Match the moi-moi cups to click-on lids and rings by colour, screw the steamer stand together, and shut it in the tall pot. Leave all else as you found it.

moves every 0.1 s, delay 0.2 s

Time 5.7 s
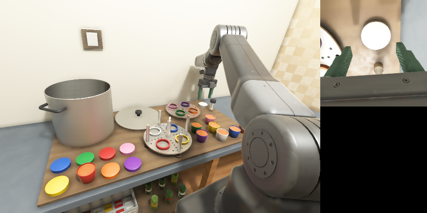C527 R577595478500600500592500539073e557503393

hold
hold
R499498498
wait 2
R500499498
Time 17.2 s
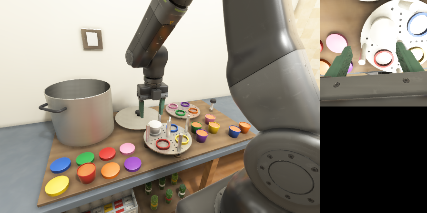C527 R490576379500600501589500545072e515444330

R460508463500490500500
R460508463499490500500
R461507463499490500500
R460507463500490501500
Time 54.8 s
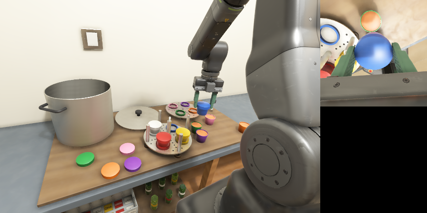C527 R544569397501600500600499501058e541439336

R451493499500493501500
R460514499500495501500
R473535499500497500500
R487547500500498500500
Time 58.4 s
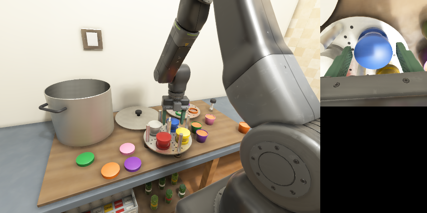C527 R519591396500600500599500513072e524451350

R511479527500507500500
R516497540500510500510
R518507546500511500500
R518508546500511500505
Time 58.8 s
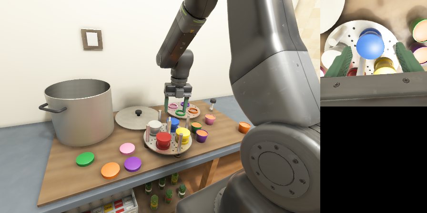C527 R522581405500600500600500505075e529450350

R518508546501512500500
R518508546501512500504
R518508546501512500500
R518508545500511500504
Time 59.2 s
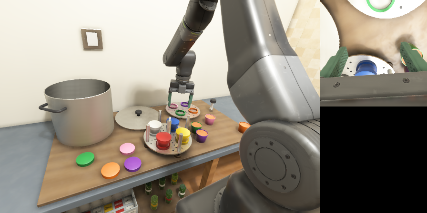C527 R529584426500600500599500488092e532460363

R517507543500511500500
R515506540501510500500
R512505531501508500500
R509503521501505500500
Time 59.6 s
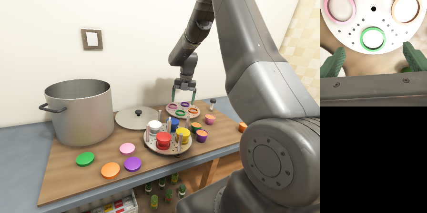C527 R536588445500600499596500471095e535472375

R504501510501503500500
R501499502501501500503
R499499499
hold
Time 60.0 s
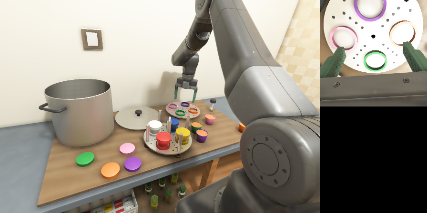C527 R539589453500600500594500465095e537476378

hold
hold
hold
hold
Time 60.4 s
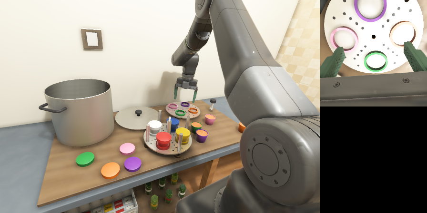C527 R539589453500600500594500465098e537476378

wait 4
R499508499
R499518499
R500525500
R500525500
R500521499
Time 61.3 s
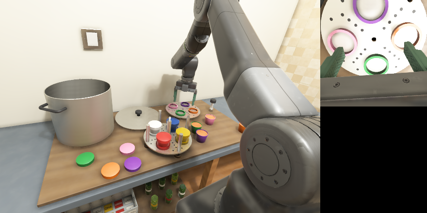C527 R539596454500600500594500465098e536480381

R500514498
R500507498
hold
hold
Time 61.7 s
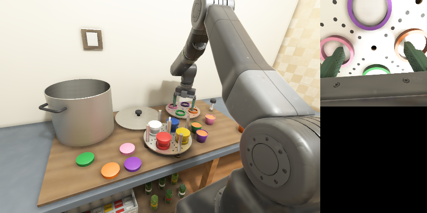C527 R539603453500600500594500465098e536484383

R499499499500500500468
hold
hold
R500499499
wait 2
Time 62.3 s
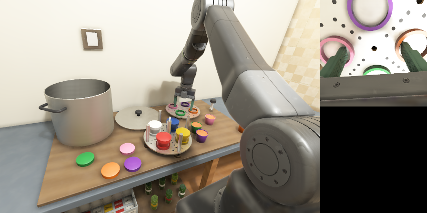C527 R539603454500600500594500465082e536484383

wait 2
R500488499
R499475498
R497460493
R494453485
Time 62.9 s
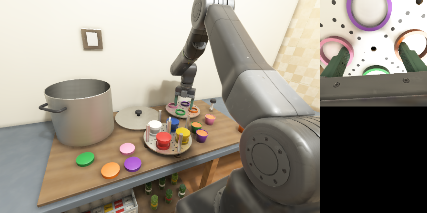C527 R539599453500600500594500465082e536481382

R490455474
R487463464
R484472457
R482479454
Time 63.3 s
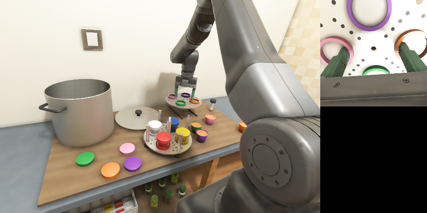C527 R535582443500600501594501465082e535465370

R481483452
R481483452
R482483452
R482484451
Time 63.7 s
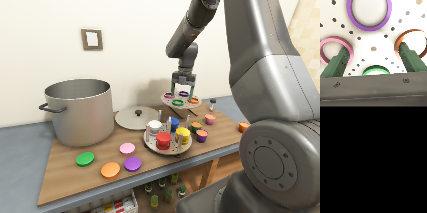C527 R528574423500600501594500465082e533452355

R481484451
R481484452
R482484452
R482486453
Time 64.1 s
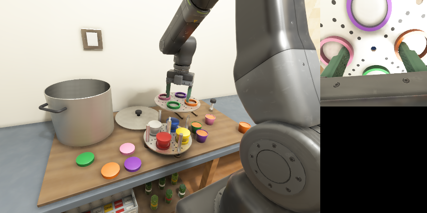C527 R520568402500600501594500465082e531442338

R484497456
R486509463
R491517477
R497518490
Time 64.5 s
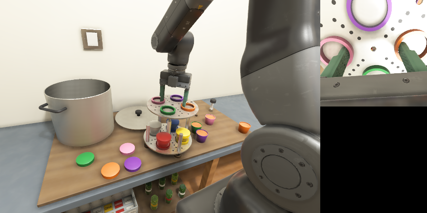C527 R514567384500600501594500465082e531437326

R500512497
hold
hold
hold
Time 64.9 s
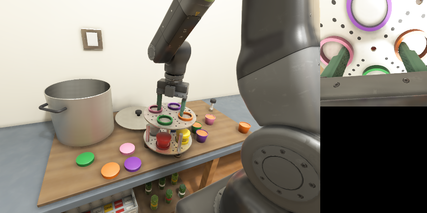C527 R513573381500600500594500465082e528439329

hold
hold
R501499500
hold
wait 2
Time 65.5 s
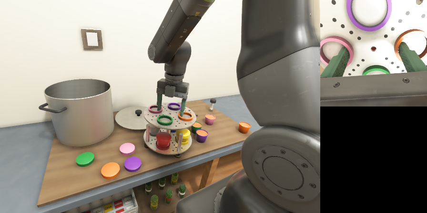C527 R513573382500600500594500465082e528439329

R501501499
R502505499
R502507500
R501506500
R500507499
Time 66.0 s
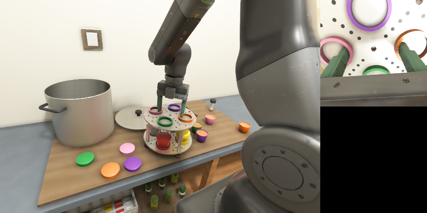C527 R513575382500600500594500465082e527440331

R500508498
R501508499
R501506499
R501503499
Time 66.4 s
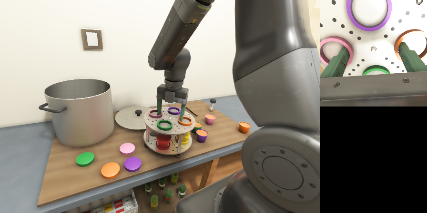C527 R513579382500600500594500465082e525442334

hold
R500500499
hold
R500501499500500500512
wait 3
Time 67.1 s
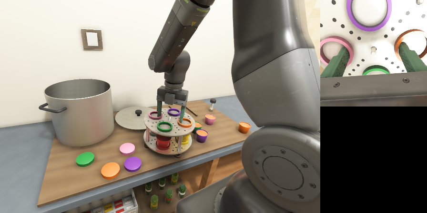C527 R513580382500600500594500465082e524442334

hold
hold
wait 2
R500489499
R496478497500499500497
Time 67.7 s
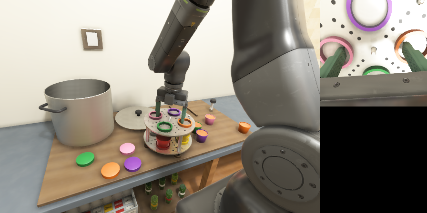C527 R513580382500600500594500465094e524443335

R483476492500495500500
R470481486500491500495
R459493483500488500500
R455503481500487500497
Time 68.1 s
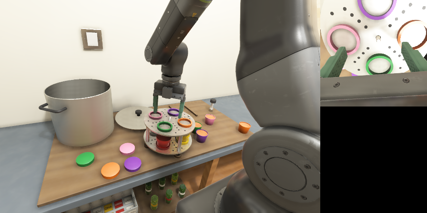C527 R506572378500600500596500472089e525439326

R453509480500487500500
R453509479500487500497
R453509480500487501500
R454508480500487501497
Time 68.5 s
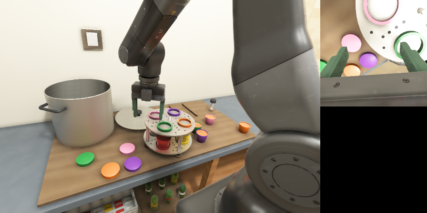C527 R486574370501600501600499491083e515441323

R454508480499487500500
R454508480499486500497
R454509480500486501500
R454509480500487501497
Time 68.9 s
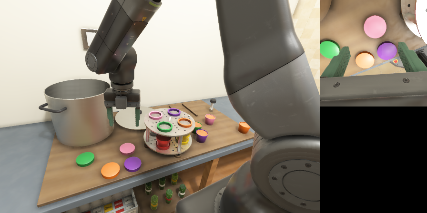C527 R466578361501600500599499511077e503446320

R454509480500487501500
R455512481500487501500
R463520484500489501500
R472528488500492500500
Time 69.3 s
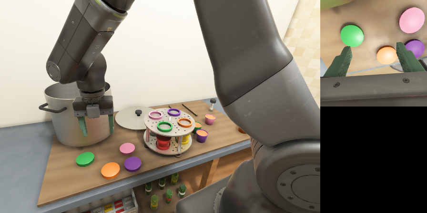C527 R446583352500600501595499530074e491452316

R484527493500496500500
R494521497500498501500
R500511499
hold
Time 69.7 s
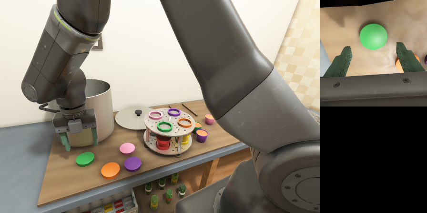C527 R437594348501600501593499538074e481460316

hold
R501499500
hold
hold
R502499500
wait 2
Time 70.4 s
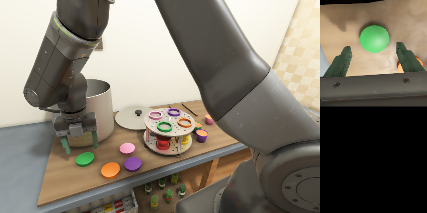C527 R437595348500600501592500538074e480461316

hold
R502508500
R502517501
R502522500
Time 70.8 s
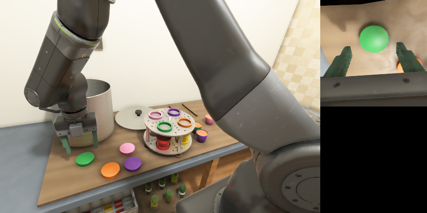C527 R438596349500600501592500538074e480462316

R501522500
R502519499
R501514500
hold
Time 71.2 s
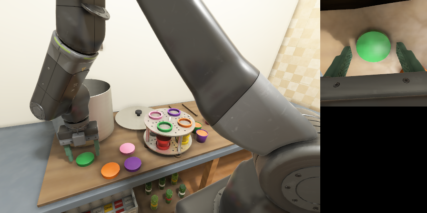C527 R438606349500600501592500538074e475468318

R501501500
hold
R501499499500500500471
hold
hold
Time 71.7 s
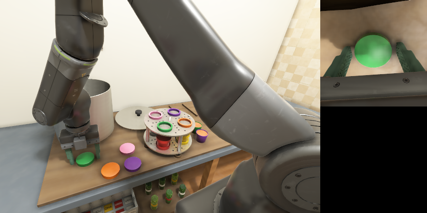C527 R438608349500600501592500538074e474469319

R501499500
hold
hold
hold
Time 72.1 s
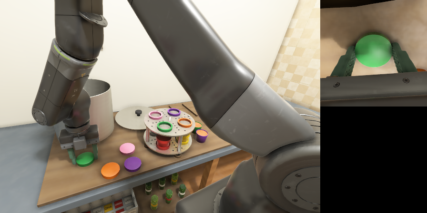C527 R438608349500600500592500538058e474469319

hold
R501487500
R501473500
R502459499
R504451500
R511448504500502500500
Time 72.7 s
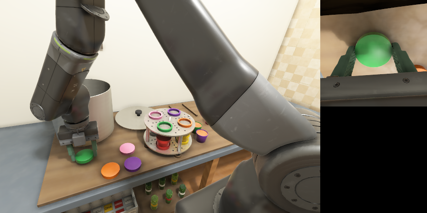C527 R438600349500600501592500538058e479462317

R521452509499504500500
R533463515499507500500
R543475519500509500500
R549486521500509499500
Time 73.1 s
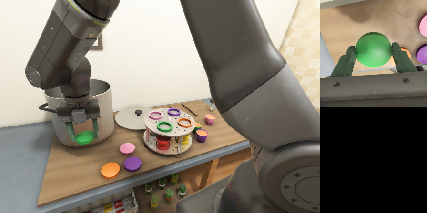C527 R444579352500600500594500534058e494450315

R551492523500510499500
R551495524500510500500
R551495523501510500500
R551494522501510499500
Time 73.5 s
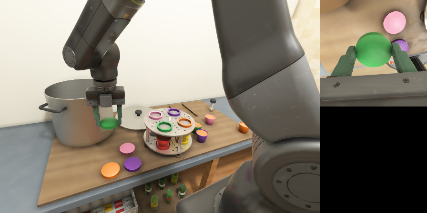C527 R464574362500600500598500520058e507444319

R551494522500510499500
R551495523500510500500
R551495523501510500500
R551495523501510499500
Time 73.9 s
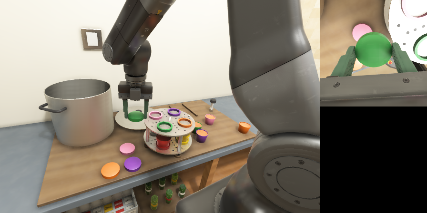C527 R486572372500600500600500505058e518440324

R551494523500510499500
R551495523500511500500
R551495523500510500500
R550495523500510499500
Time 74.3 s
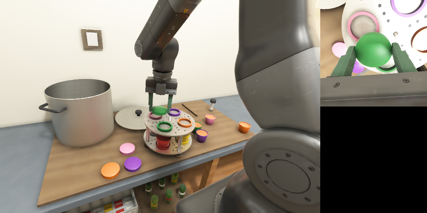C527 R507570383500600500599500490058e528439328

R550495523500510499500
R550496523501510499500
R550500523501510499500
R546512521500509499500
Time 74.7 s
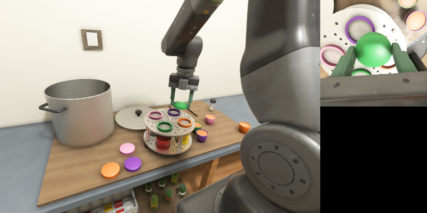C527 R529568393499600500597501475058e537439334

R538527517500508500500
R524540511500505500500
R512545505501502499500
R504538502
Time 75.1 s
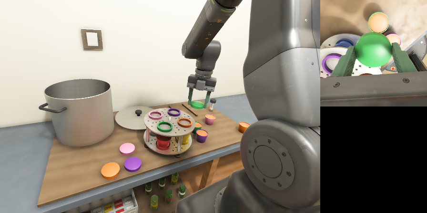C527 R547576402499600500593501462058e542445347

R500527500
R500514499
R500504498
hold
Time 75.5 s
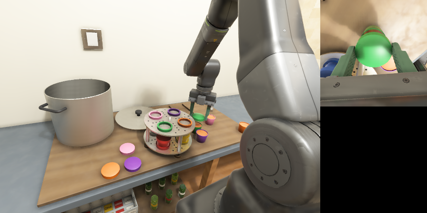C527 R549591403500600500592500462058e541452357

hold
hold
hold
R499499499
hold
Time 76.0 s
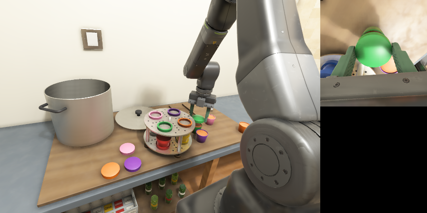C527 R549591403500600500592500462058e541452356

R499499498
hold
hold
hold
R500507499
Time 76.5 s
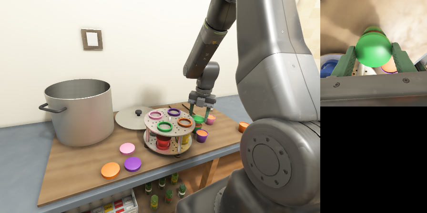C527 R549591403500600500592500462058e541452356

R500515499
R500517500
R500515499
R500512499
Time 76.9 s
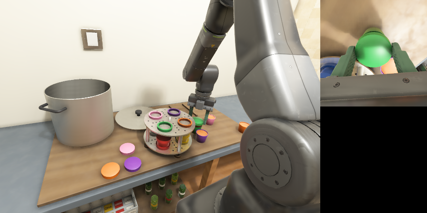C527 R549596403500600500592500462058e540455360

R500511499
R500510499
R500512499
R500513499
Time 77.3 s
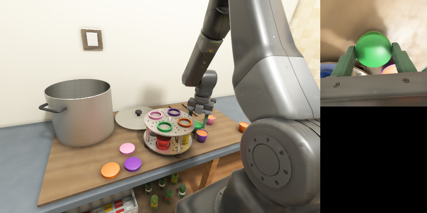C527 R549599403500600501592500462059e539458363

hold
hold
hold
R500497499
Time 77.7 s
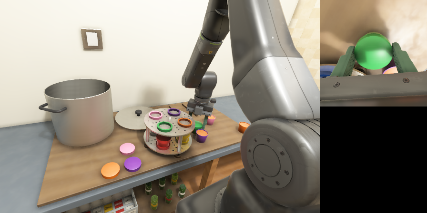C527 R549601403500600501592500462059e539459364

R500484499
R500465499
R500452498
R499448497
R496449495499498500500
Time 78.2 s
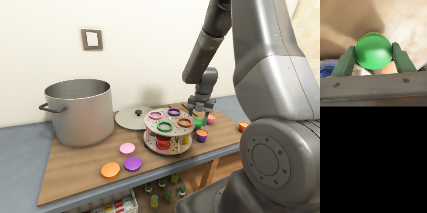C527 R549591403500600501592500462058e541451354

R487453488499495500500
R477460481500491500500
R469473473500487500500
R463485468500485500500
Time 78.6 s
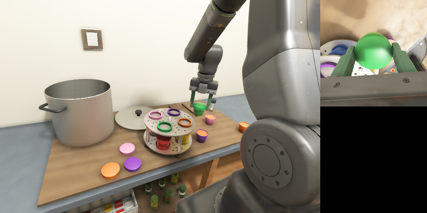C527 R545570400500600500594500467058e541440337

R461493466500484500500
R460496466500483501500
R460498466500483501500
R460498466500483500500
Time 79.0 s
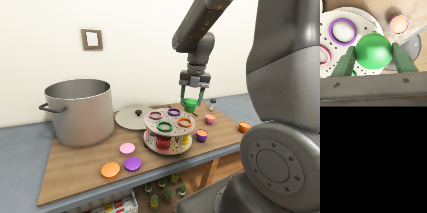C527 R529564386501600501599499489058e537435324

R461499466499484500500
R465500469499485501500
R476506479500489501500
R487512489500494501500
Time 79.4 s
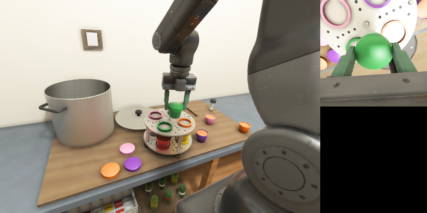C527 R513564371501600500599499513058e533434315

R494510496
hold
hold
hold
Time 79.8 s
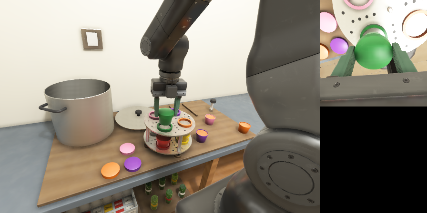C527 R507567367500600500598500521058e530434316

hold
hold
hold
R501500500
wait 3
R501505499
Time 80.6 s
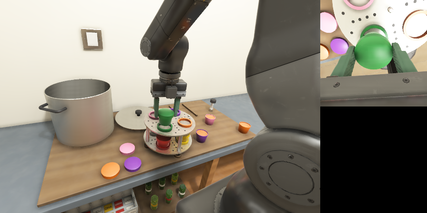C527 R507567367500600500598500521058e530434316

R501511500
R501513500
R501511500500500500513
R501506499
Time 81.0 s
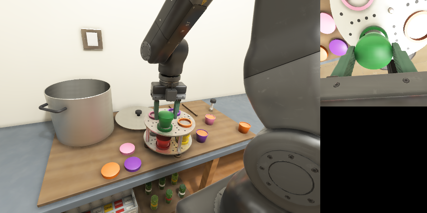C527 R508571367500600500598500521058e528436319

hold
hold
R500500500
hold
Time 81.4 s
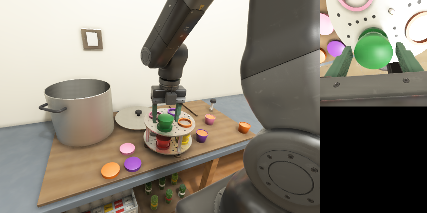C527 R508573367500600500598500521071e527436320

hold
hold
R500489499
R499477499
R495468499500499500500
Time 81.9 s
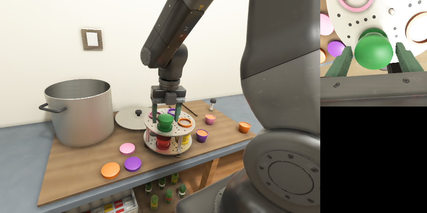C527 R508573367500600500598500521071e528436319

R487468499500498500500
R472484498500496500500
R459504497500494500500
R453516497499493499500
